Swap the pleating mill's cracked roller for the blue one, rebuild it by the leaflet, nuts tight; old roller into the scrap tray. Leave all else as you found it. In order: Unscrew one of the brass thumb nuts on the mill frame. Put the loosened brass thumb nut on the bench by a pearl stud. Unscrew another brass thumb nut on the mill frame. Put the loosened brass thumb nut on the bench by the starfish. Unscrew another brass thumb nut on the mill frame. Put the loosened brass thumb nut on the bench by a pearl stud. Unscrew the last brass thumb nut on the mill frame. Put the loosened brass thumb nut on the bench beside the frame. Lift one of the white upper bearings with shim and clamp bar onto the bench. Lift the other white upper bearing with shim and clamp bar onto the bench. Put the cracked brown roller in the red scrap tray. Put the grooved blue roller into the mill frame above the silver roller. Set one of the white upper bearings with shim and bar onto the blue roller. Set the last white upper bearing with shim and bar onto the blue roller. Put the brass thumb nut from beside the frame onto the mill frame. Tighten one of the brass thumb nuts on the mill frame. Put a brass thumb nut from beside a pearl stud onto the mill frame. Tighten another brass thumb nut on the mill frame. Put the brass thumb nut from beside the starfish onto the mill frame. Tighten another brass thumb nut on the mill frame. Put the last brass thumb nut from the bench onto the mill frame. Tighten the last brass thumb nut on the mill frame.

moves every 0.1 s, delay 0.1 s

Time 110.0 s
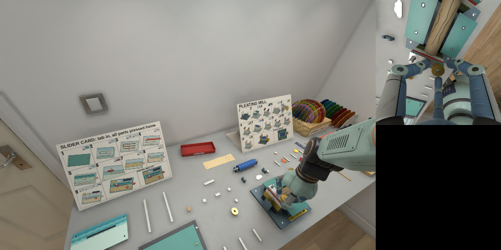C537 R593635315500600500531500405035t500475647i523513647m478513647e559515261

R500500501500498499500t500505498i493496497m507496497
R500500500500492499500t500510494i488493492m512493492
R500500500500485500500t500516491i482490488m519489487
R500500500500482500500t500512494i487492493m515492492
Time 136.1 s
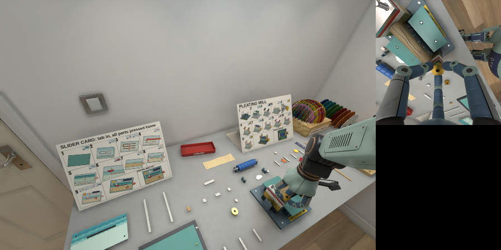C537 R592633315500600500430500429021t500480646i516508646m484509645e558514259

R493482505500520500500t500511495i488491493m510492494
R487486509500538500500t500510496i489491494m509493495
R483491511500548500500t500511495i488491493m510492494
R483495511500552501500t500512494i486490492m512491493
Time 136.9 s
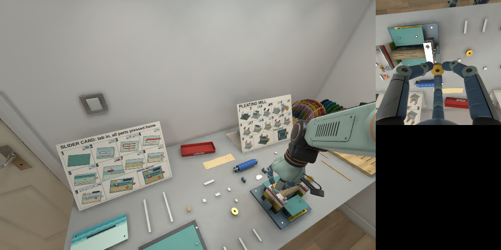C537 R582625322500600500405500530021t500480646i516508646m484508645e555513256

R483500512500555501500
R483501511500554501500
R483500511501555501500
R483500511501555501500
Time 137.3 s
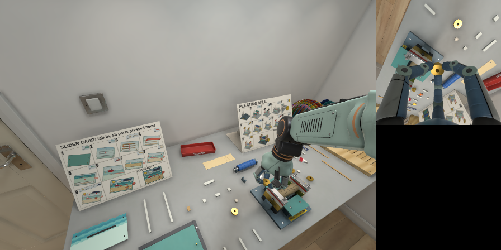C537 R575625327500600500456500590021t500480646i516508645m484508645e554514258

R483501511500554501500
R483503511500554501500
R484506511501555501500
R485509510501554501500
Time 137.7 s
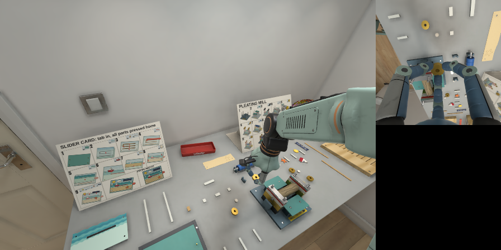C537 R567625332500600500536500593021t500480646i516508645m484508645e554515261

R487514509500552501500
R489522508500547501500i485488491m514489492
R493534505501530500500
R496544502501511500500
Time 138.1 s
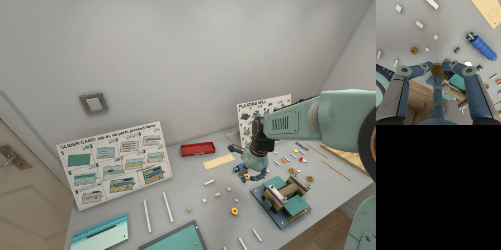C537 R562632336500600500591500542021t500480646i516508645m484508645e554517267

R498548501
R500548501
R500539500
R500529499
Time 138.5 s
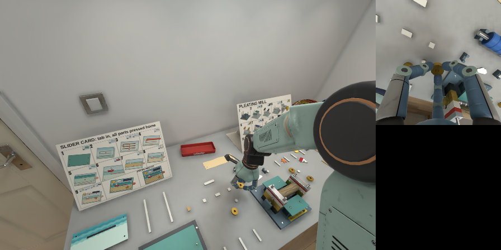C537 R560652337500600500594500533021t500480646i516508645m484508645e554523280

R500522499
R500517500
R500509500t500510496i491492495m507493496
R500503500
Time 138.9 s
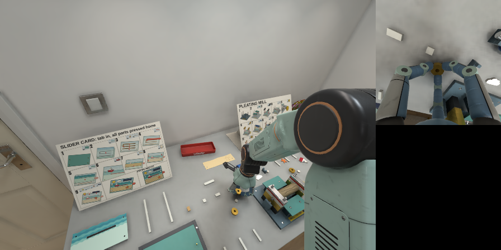C537 R560662337500600500594500534021t500480646i516508645m484508645e555528287

Rt500513494i489490493m509491494
Rt500514493i487489492m512490493
Rt500511495i489491494m510492495
Rt500504499i496497499m503497499
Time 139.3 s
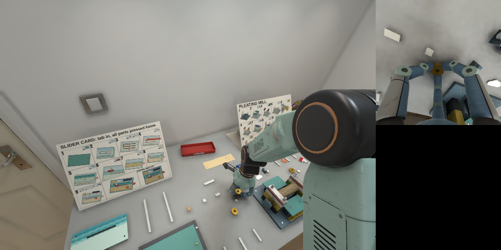C537 R560663337500600501594500534021t500480646i516508646m484508645e555528288

Rt500499500i501501500m499501500
Rt500497500i503502500m497502500
Rt500495500i504502500m496502500
Rt500489500i511506500m490506500
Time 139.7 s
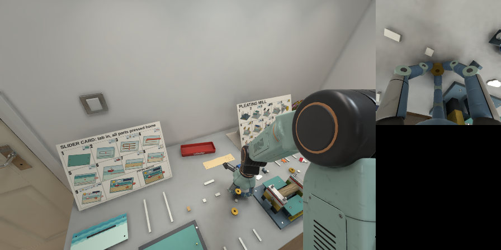C537 R560663337500600501594500534025t500478646i517509646m482509646e555528288

Rt500492500i509506500
Rt500493501m494504501
R500499500t500499501
R500492500
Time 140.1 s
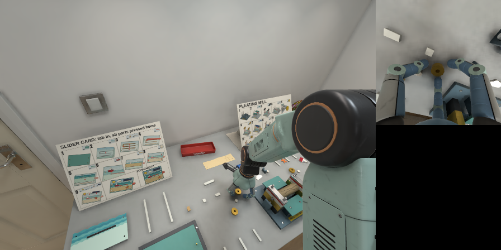C537 R560663337500600500594500534045t500468646i526515646m474514646e555529288

R500483500t500501500
R500472499
R500463500
R501456500
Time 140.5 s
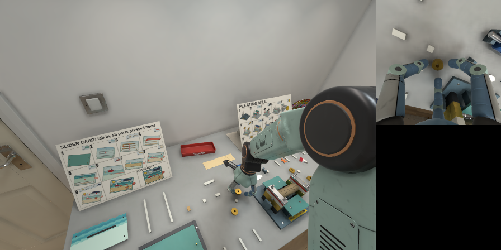C537 R560656337500600501594500534047t500469647i527516646m473515647e554525283

R503451500
R507449498
R513454495
R524467489499498500500
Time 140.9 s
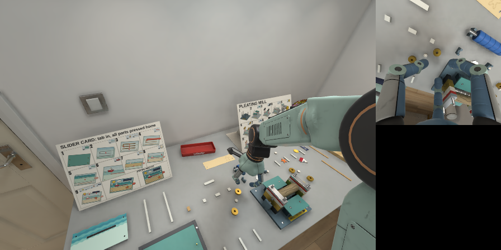C537 R562635337500600501594499534047t500469647i527516646m473515647e554518269

R536479484499497500500
R544490480499497500500
R546499478
R543509478499498499500
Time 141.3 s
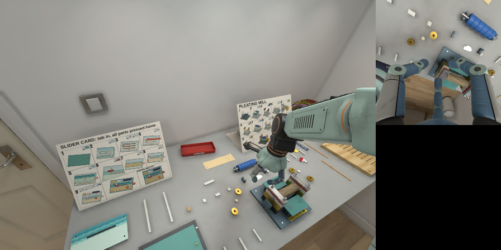C537 R576625330499600501593500537047t500469647i527516646m473515647e555514260

R536516482500497499500
R523522489
R509524496
R501524499
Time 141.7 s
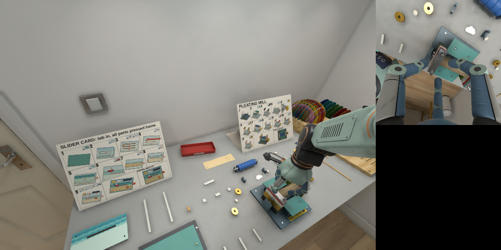C537 R591631323499600501592500540047t500469647i527516646m473515647e558515262

R499523500
R498520499
R498517499
R498510499
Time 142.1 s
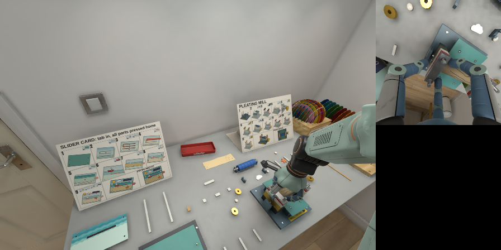C537 R591640322500600500592500540047t500469647i527516646m473515647e561517267

hold
R500500500
hold
hold
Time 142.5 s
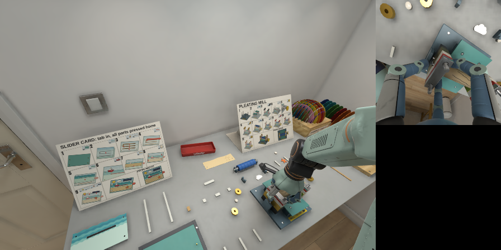C537 R590643322500600501592500540047t500469647i527516646m473515647e561518269

hold
hold
hold
Rt500503501i497499501m504498500
hold
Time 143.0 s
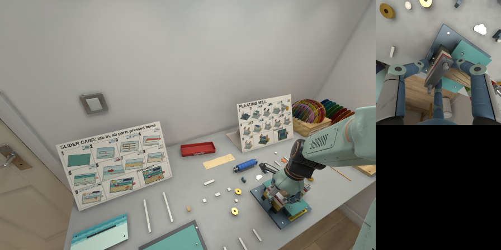C537 R590643322500600501592500540047t500469647i527516646m473515647e561518269

Rt500503501i497498501
Rt500504501i497498500m503498500
Ri496497500
Rt500504501i496497500m503498501
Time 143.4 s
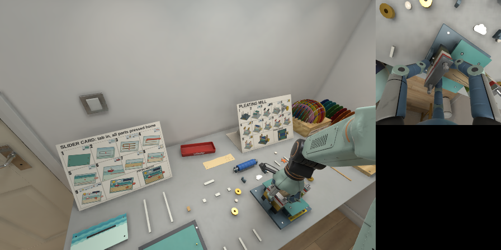C537 R590643322500600501592500540040t500473648i524514647m476514647e561518269

Rt500504501i496497499
Rt500504501i495497499m504497500
Rt500506500i495496498m506496498
Rt500507499i495495498m505496498
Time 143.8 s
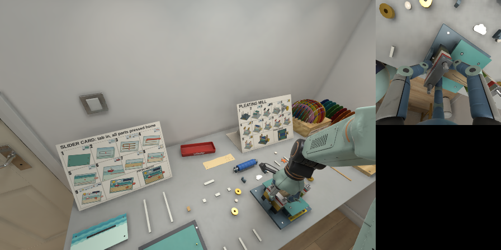C537 R590643322500600501592500540031t500478650i520513647m479513648e561518269

Rt500508498i495495498
Rt500510497i496494498m502496499
R500499500t500511495m500496498
R500494500
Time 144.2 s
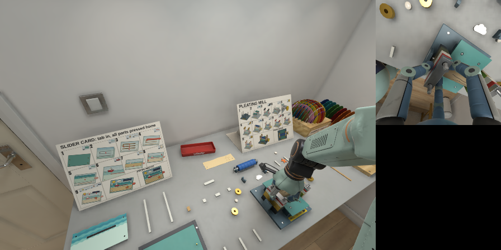C537 R590643322500600501592500540028t500481649i519513647m480513648e561518269

R500487500499500500500
R500482500t500508498i501498500m501497499
R500480500m501496499
R500479499m502494499
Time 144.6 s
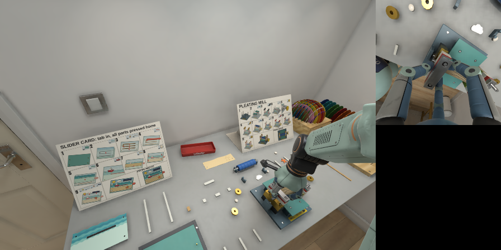C537 R590637322500600500592500540028t500482649i520514647m480513647e560517266

R500480499t500510496m502493499
R500482500t500512495i500498500
R500485500
R500491500
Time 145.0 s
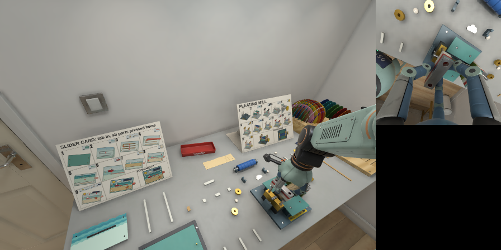C537 R590628322500600500592500540028t500483649i520515647m480513647e558514260

hold
hold
R495494498
R488489495500499500500
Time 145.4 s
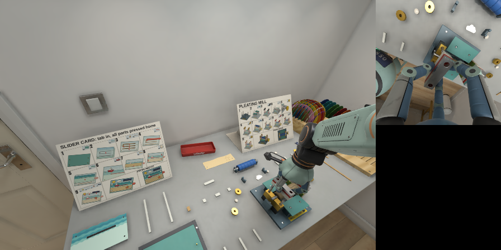C537 R590628322500600500592500539028t500483649i520516648m480513647e557514260

R475490490
R464495486500498500500
R461504485500498500500
R464514486500498501500
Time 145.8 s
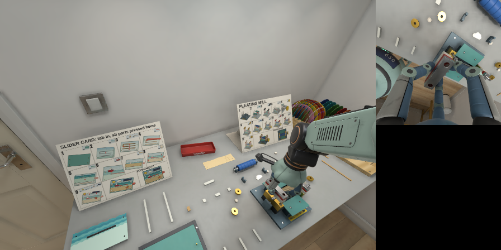C537 R578625318501600500591499542028t500483649i520516648m480513647e553512252

R475528490
R486539494
R494544498
R498543500
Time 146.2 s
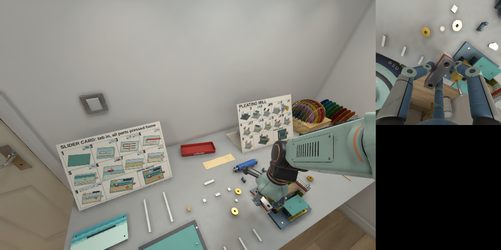C537 R569641314500600499590500543028t500483649i520516648m480513647e554513258

R500540500
R501535500
R500526499
R500520500
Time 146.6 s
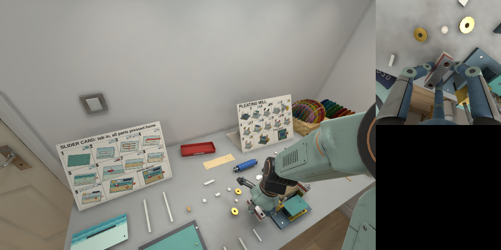C537 R569656313500600499590501543028t500483649i520516648m480513647e557519271

R500516500
R500514500
R500509500
hold
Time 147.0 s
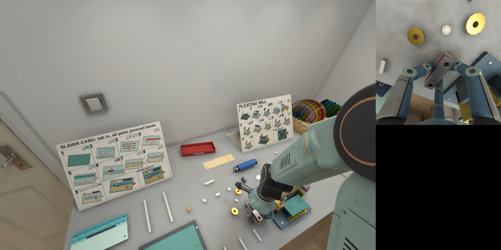C537 R569662314500600500590501543028t500483649i520516648m480513647e558521276

hold
Rt500505498i500498500m501496499
Rt500499500i499500500m500499500
R502500501t500498500i502501500m498501500
R503499501t500496500i504502500m496502500
R502492501t500486498i510504499m491505499
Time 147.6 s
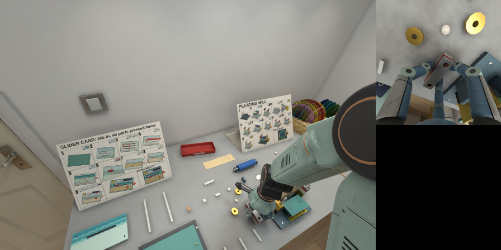C537 R569662314500600500590500543031t500481649i520517648m479514647e558521276

R501482501t500484497i510503499m490504499
R500472500t500490498i505499500m496501500
R500463499t500498499i500497500m501498500
R499454499t500502500i498497500
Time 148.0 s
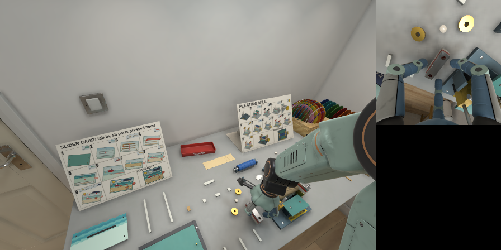C537 R570653314500600500590500543052t500466647i529518647m471517647e557518270

R499449499500498500500
R505451502500489499500
R512457505499478499500t500501500
R520470509499463500500i500499500
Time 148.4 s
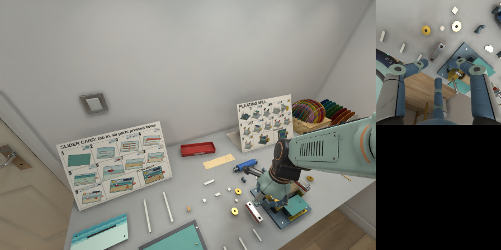C537 R571632315500600501585499553047t500468647i527516647m473516647e553512253

R526483512499450500500
R530493513499445499500
R531498513500444499500
R532500513500444499500
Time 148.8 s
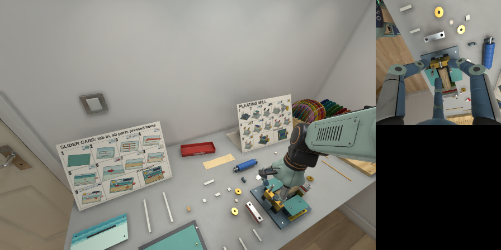C537 R584625320500600500519500598046t500469647i527516647m473516647e554513255

R532500514500443499500
R532500513500444499500
R532500513500444499500
R531500513500445499500
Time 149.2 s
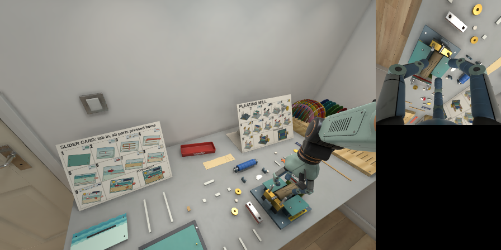C537 R596625325499600500447500585046t500469647i527516647m473516647e559515261

R531501513500445499500
R531501513500444499500
R531502513500445499500
R530507512500447499500
